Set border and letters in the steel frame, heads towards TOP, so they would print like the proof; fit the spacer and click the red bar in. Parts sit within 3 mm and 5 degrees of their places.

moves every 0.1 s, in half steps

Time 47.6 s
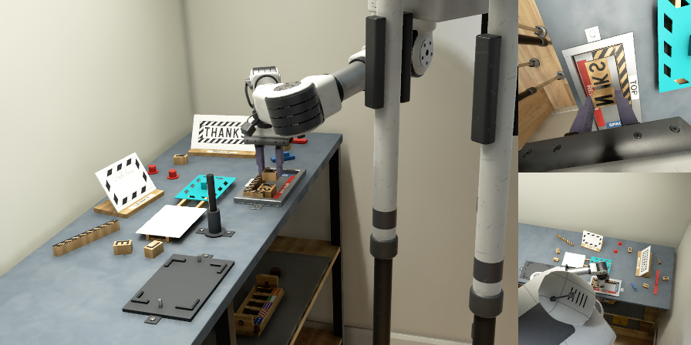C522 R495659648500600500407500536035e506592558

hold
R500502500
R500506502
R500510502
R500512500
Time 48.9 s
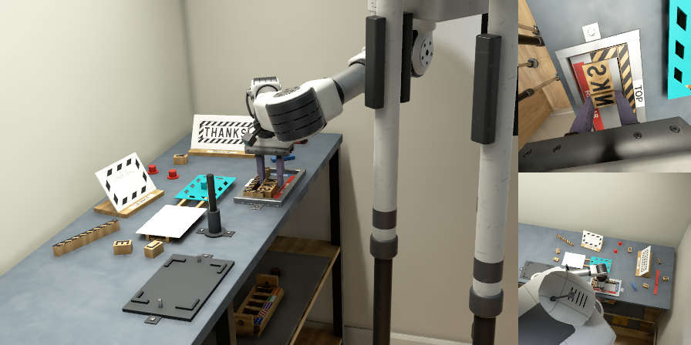C522 R495665648500600500407500536035e507594558

R496506496
R498504500500498500510
R500502500500498500505
R500502500500500500500
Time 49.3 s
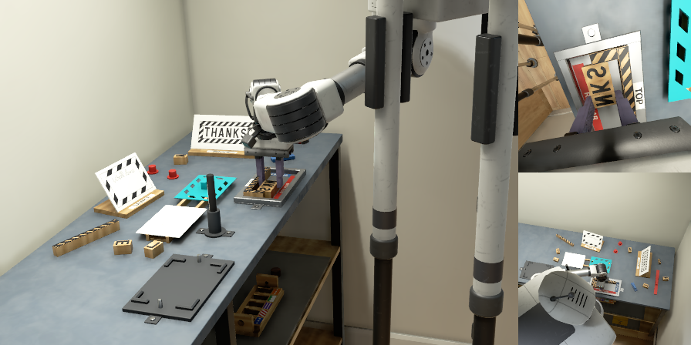C522 R495666647500600500406500535035e507595558

hold
hold
hold
hold
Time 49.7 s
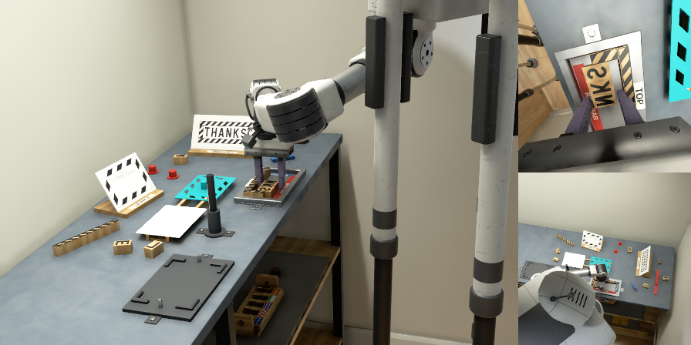C522 R495666647500600500406500535040e507595558

hold
hold
hold
R500488500e502502498
R500476500
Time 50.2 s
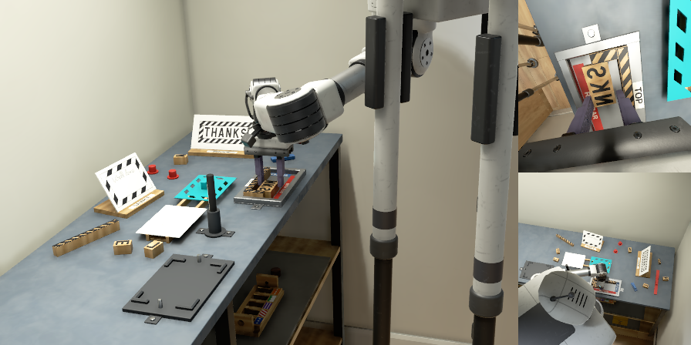C522 R495665648500600500406500535040e507595558

R498464500500500500503
R496460504500500500508
R483470519500498500500
R463488538500496500500
